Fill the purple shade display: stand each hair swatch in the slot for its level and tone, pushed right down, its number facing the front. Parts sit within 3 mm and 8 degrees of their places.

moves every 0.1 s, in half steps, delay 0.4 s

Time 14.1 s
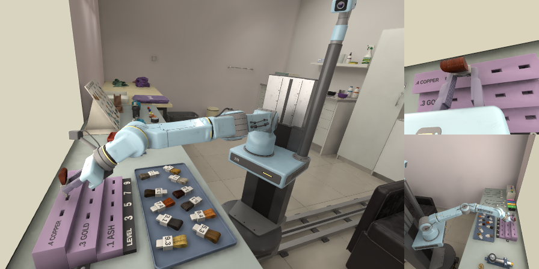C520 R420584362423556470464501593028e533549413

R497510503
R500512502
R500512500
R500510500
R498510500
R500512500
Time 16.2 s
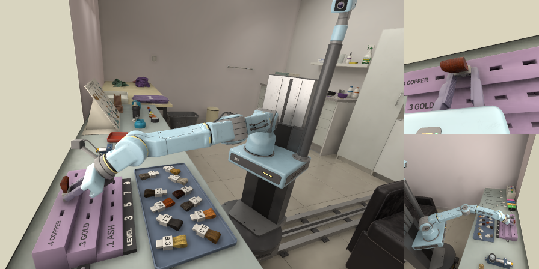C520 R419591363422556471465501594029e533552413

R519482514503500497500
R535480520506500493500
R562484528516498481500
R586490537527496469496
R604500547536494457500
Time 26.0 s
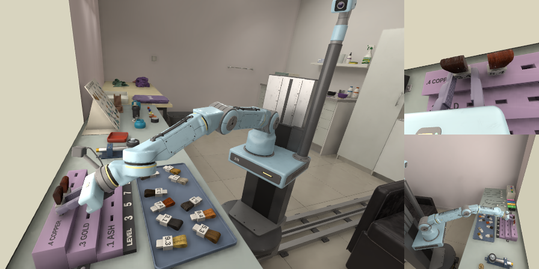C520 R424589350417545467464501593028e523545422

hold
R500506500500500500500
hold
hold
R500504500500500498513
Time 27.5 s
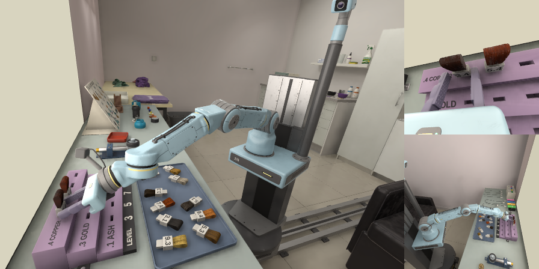C520 R425590351417545467464502593041e525543421

R569502523429546448496
R567508523426550445500
R567512523426554443500
R565516520430558444500
R563514522433560443500
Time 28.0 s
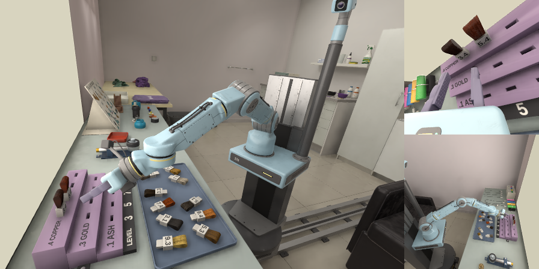C520 R440587356422553466491544589041e537525418

R566514518436562443500
R561512521441564442500
R563514520443568441500
R561514521447568444500
R561514519453568445500
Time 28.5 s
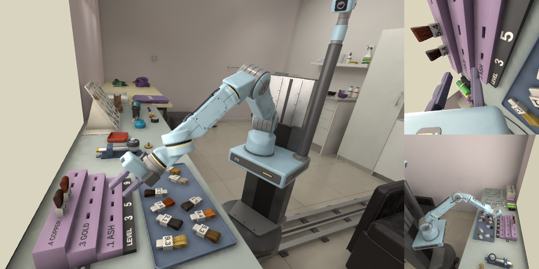C520 R457590362435567464560574531037e545511421

R557516518456568446500
R548520516467558456500
R538522512475546466500
R525520507484528478500
R511514504492516488500
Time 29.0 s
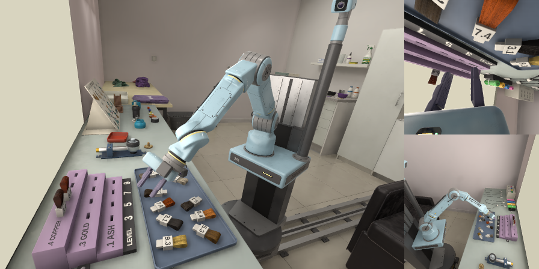C520 R475593368451579464582529451037e546501428

R504508501497506493500
hold
R498502502500500500500
hold
hold
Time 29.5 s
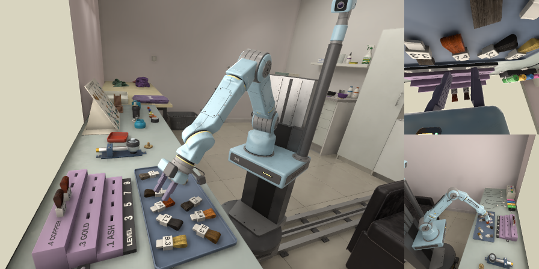C520 R482598370458583464565500424037e547499430

hold
R500508498
R500518498
R500528500
R500532500
R500530500
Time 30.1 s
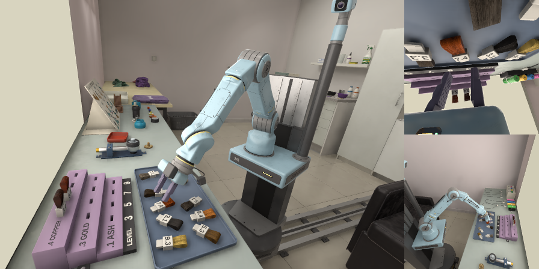C520 R482598370458583464565500424037e546499431

R500524500
R500514500
R500506500
hold
hold
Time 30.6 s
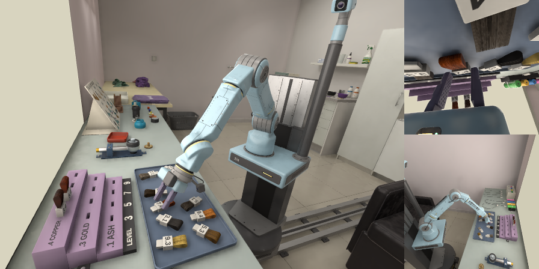C520 R482606370459584464565500424037e544503428

R500500500500500500483
hold
hold
hold
hold
hold
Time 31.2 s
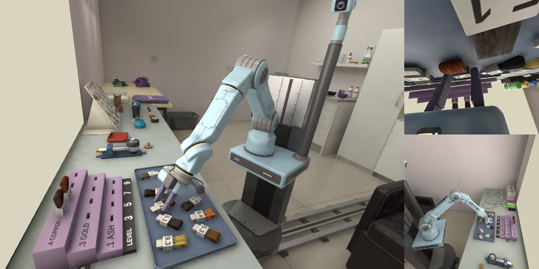C520 R482607370459583464565500424036e544504427

hold
hold
R500492500
R500484500502498502500
R496472501503496505500
R489464502505490507500
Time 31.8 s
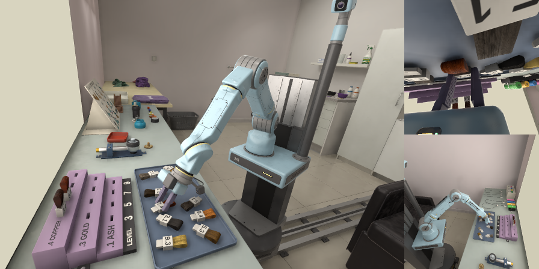C520 R482607370459583464565500424028e544504427

R471458504515474517500
R452458504527456528500
R434462504536440541500
R423466508543430548500
R419474507549428549500
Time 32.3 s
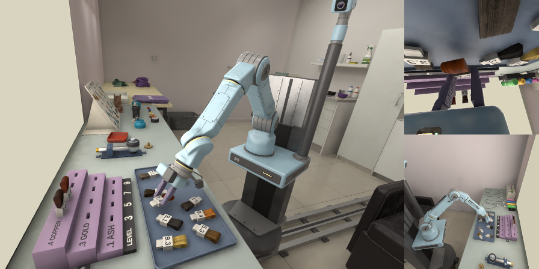C520 R480601370457583464570505429028e545501429

R419478507551428550500
R419482507555430551500
R414480508558430551500
R417482505559432550500
R415480506563432550500
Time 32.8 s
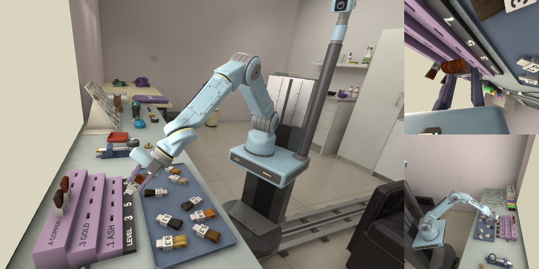C520 R461592372446577466583555492028e539502433

R417482507565436551500
R417482507567438549500
R419484507568442547500
R423488508566446545500
R438496505556456537500
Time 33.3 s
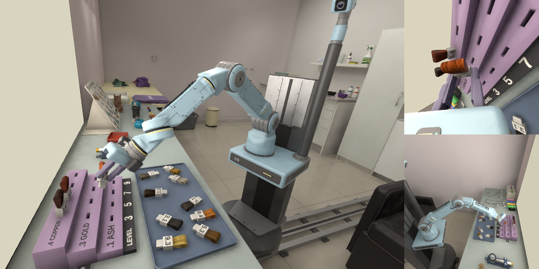C520 R438586374434568467531564570028e527510436

R450502506545466528500
R469506502531478519500
R484508501516488512500
R494504499
R498504500
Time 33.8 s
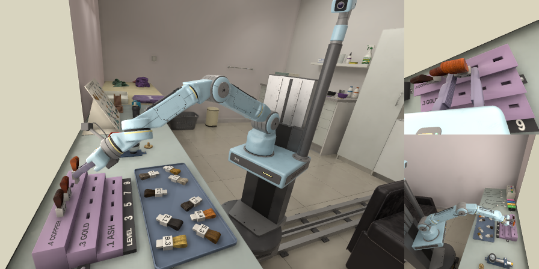C520 R418584376425559469472514595028e516522440

R500502500
hold
hold
R500502500502500500500
R500504502
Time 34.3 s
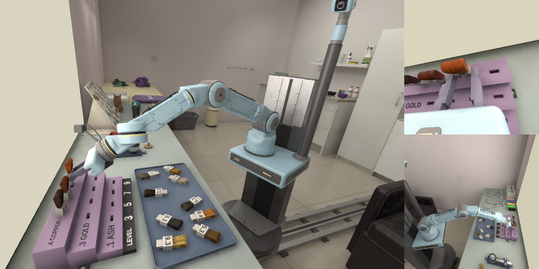C520 R415585376423556469464501593028e513527440

R500508502
R500510502
R500510500
R500510500
R500510500
R500514500
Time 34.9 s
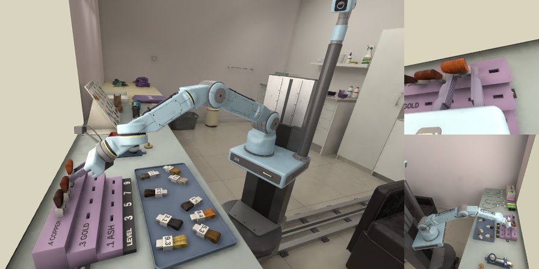C520 R415586376423556470464500593028e513528440

R500514500
R500514500
R500512500
R500510500
R500508500
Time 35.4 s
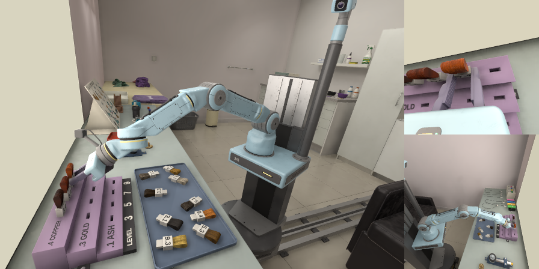C520 R414589376423556470464501593028e513529439

hold
hold
R500504500502500498513
R500502500
R500500500
R502496502
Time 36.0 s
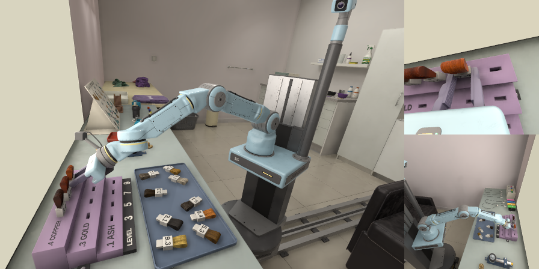C520 R414591376423556469464501593028e513530438

R503492507
R508488510
R520482510
R535478510
R556482504
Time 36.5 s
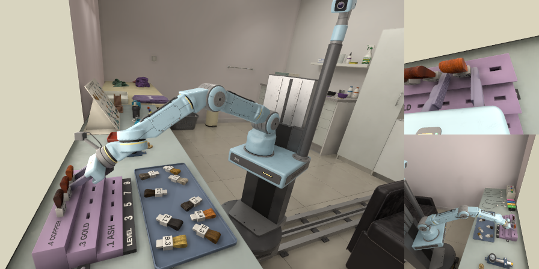C520 R414591376423557470464500593041e513530439

R571490501
R574496498500500498496
R560500499501502496500e584486440
R545502499e576506441
R546502498e571512444
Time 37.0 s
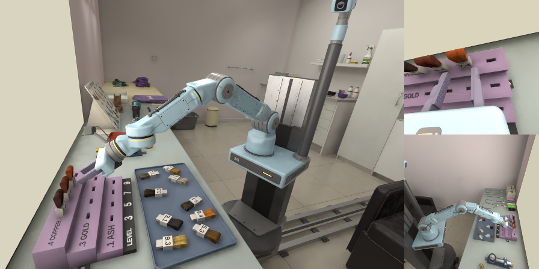C520 R422587379423557470464500593041e521520435

R546502496502500498500e562506460
R543502499e551500472
R562508495500500498500e564498471
R596512490501500496500e594498463
R619516487503500497500e612496465
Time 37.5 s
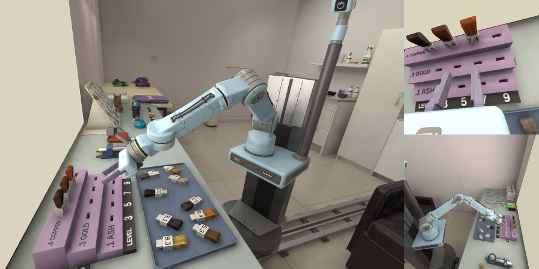C520 R438586378424558470464501593037e544517418

R623516488503500497500e612494473
R623516490503500495500e608490484
R625518488503500495500
R626520486503500495500
R619520489503502495500
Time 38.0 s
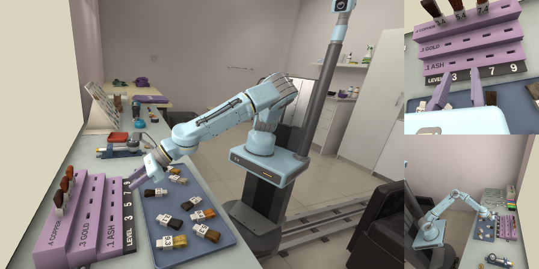C520 R459588376426560471464500593037e567516409

R604522490
R588526490503500497500
R563526493
R533518497500500498500
R519514498500500498500
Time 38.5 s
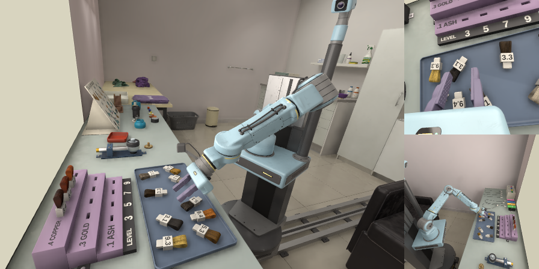C520 R492592373428564472464500593037e595514407

hold
hold
R500500498
hold
hold
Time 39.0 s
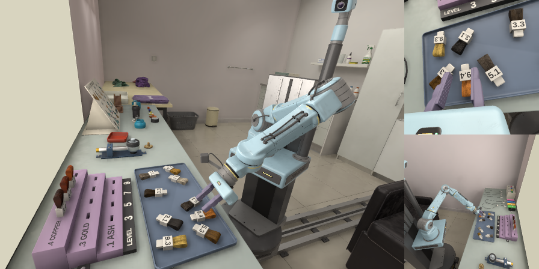C520 R507597371430566473464499593037e607516408

hold
R500510500
R500520498
R501528496
R500532498
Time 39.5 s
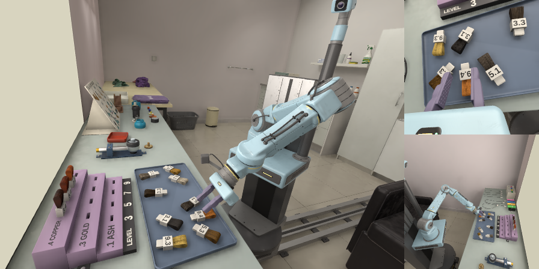C520 R508598371430566473464499593037e606516408

R500528500
R500524500
R500514500
R500506498
R500502500
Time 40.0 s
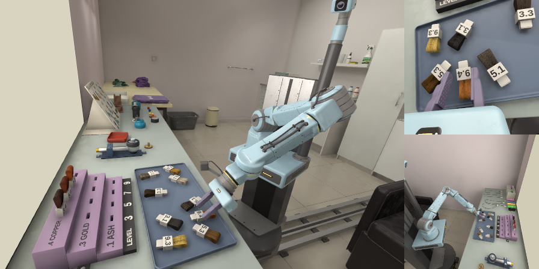C520 R508604371430566473464499593037e608522405

hold
hold
R500500500502500500483
hold
hold
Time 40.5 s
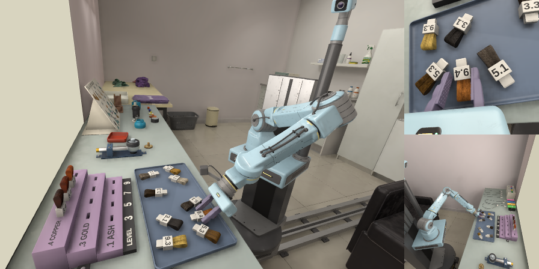C520 R508607371430566473464499593037e609526403

hold
hold
hold
hold
hold
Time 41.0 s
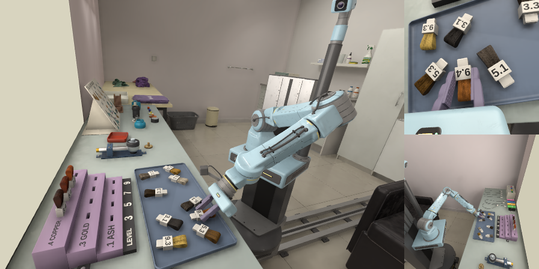C520 R508607371430566474464498593028e608526403

R500492500
R500482500
R500472502
R498468502498500500500
R487464501493506496500
R474466505483516492500
R447468507466534485500
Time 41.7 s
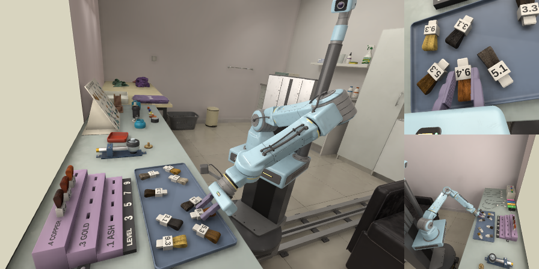C520 R508605371430566474464498593028e608524404

R420470509450550477500
R399476513439562470500
R388478515429570468500
R386482514429572468500
R384482516429574468500
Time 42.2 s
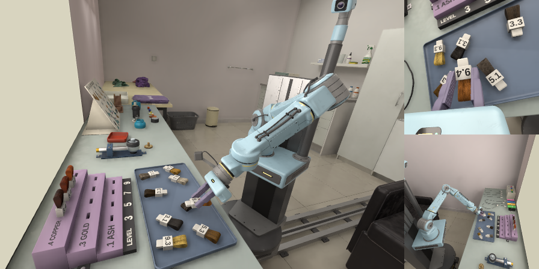C520 R502596371430567474477514596028e599512408

R386482516429574468500
R386482514429574468500
R386484514431576469500
R386484516433576469500
R384482516431578471500
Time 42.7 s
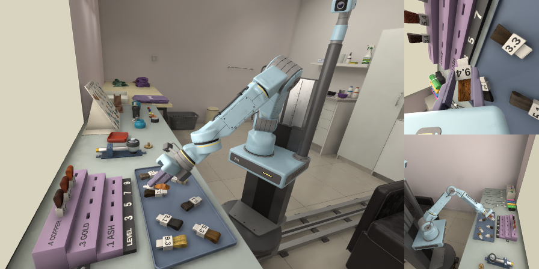C520 R472591375433570476546565561028e564504418

R386484516433578471500
R397488511438572472500
R404488510444568474500
R416494511451558479500
R431502508461548483500
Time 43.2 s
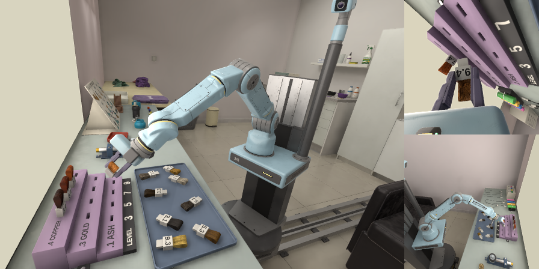C520 R440586380436573476576556467028e535510429

R450506506474534488500
R473508502485518495500
R490504500492508498500
R496502499
hold
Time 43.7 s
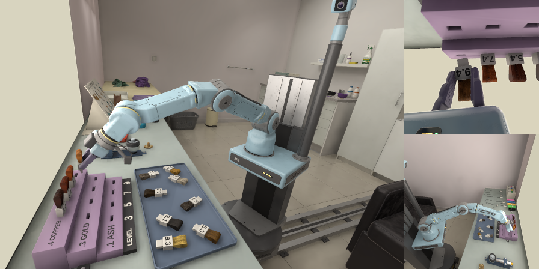C520 R416584383439576477544509411028e518530433

hold
hold
hold
R500504500
R500506500500502500500
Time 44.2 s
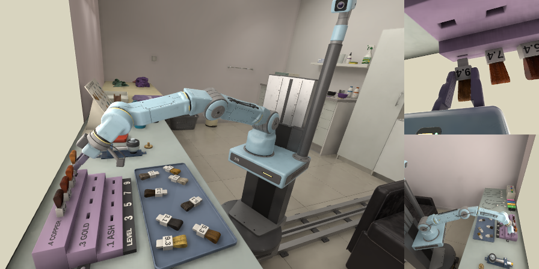C520 R412586383439576477536501407028e514536434

R500510500
R500510500
R500512500
R500512500
R500512500
R500514500
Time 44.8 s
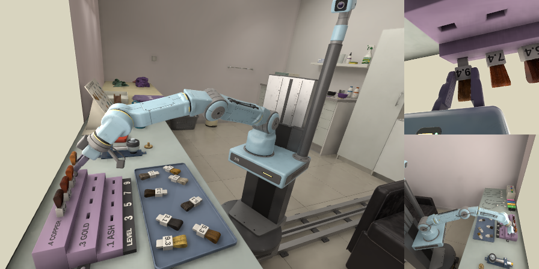C520 R412587383439576478535501406028e514537434

R500514500
R500512500
R500512500
R500510500
hold
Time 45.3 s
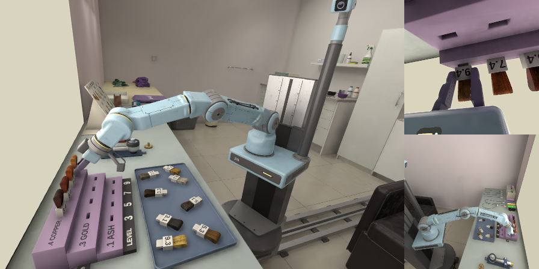C520 R412590383439576478535501406028e514538434

hold
R500506500500500498513
R500502500
R500500500
R500494500
R505490497
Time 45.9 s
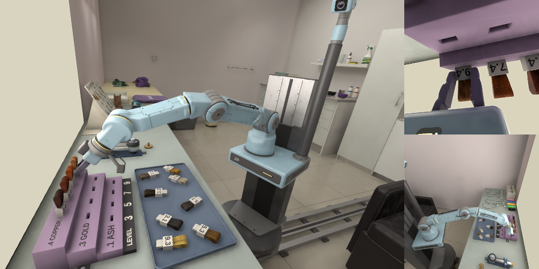C520 R412591383438576478535501406028e514538433

R511486496
R516478499
R518472502
R523472505495506495500
R529478508490518488500
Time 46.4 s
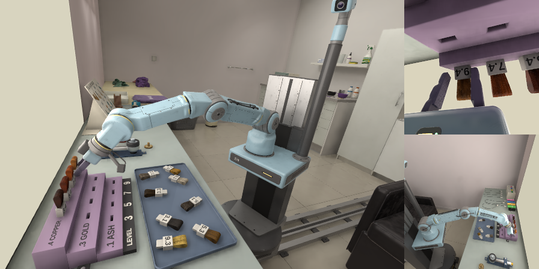C520 R413590383439576478535501406041e514538433

R539486510479536473500
R549496511470554461500
R554506514467572452500
R557512510468582448496
R559516509471590447500
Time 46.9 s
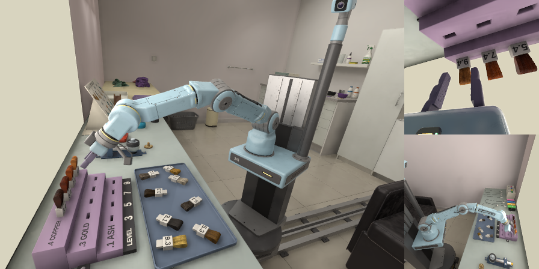C520 R419584384442579479526493404041e519527432

R561514511476594448500
R561514511484596450500
R561516511490598451500
R559516511498598454500
R559516511505600458500
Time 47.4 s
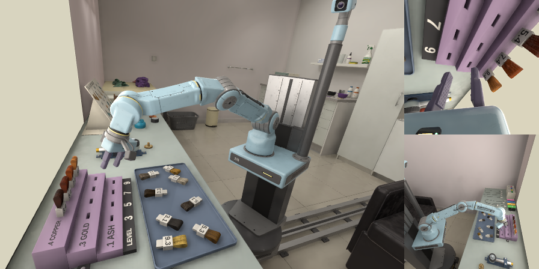C520 R434586387469594487447471420037e523525430

R561516511513602460500
R561516511519600461500
R563516512524600462500
R561516511532598466500
R559516511537594469500
